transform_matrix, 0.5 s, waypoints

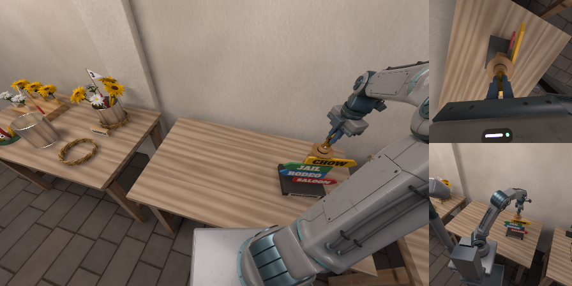R 438 -299 334, 1 0 -100, -98 -22 -1, 8. Base. Camera 2 149 804, 66 0 -75, -1 -100 0
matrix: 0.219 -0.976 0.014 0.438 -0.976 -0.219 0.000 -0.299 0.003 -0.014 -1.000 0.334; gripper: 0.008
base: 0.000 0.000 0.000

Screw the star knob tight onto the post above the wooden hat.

matrix: 0.219 -0.976 0.014 0.438 -0.976 -0.219 0.000 -0.299 0.003 -0.014 -1.000 0.327; gripper: 0.000
